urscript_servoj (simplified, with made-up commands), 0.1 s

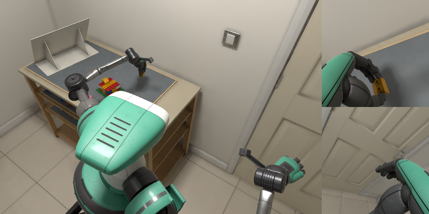R joints 136 92 -83 122 -96 79 -149, 469 -356 330, 27 0 -96, 96 1 27, 96, tips 15 -12 123, 21 106 124, 4 106 125, -13 107 122, -28 104 102. L joints 137 95 -117 96 62 -71 46, 497 590 128, 1 0 -100, -75 -66 -1, 26, tips 15 -25 124, 24 -66 126, 7 -67 125, -10 -42 56, -22 -42 51. Torso joints 174. Base. Camera -93 -444 1071, 40 56 -73, 82 -57 2
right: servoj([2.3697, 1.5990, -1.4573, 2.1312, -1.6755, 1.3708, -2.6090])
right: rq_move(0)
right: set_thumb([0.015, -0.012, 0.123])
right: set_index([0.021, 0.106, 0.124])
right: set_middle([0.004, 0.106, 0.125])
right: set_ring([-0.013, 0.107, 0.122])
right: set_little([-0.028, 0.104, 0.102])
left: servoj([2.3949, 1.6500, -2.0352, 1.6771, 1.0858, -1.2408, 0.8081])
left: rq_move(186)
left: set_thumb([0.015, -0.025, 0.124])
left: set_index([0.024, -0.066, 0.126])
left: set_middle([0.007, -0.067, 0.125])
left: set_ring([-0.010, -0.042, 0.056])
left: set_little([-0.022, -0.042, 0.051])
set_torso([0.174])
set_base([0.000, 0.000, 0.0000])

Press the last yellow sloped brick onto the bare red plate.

right: servoj([2.3696, 1.5985, -1.4574, 2.1315, -1.6769, 1.3709, -2.6086])
left: servoj([2.4208, 1.8518, -1.9573, 1.7604, 1.1373, -1.2570, 0.5300])
left: rq_move(226)
left: set_thumb([0.017, -0.050, 0.116])
left: set_index([0.022, -0.052, 0.121])
left: set_middle([0.006, -0.056, 0.120])
left: set_ring([-0.011, -0.042, 0.057])
left: set_little([-0.021, -0.042, 0.051])
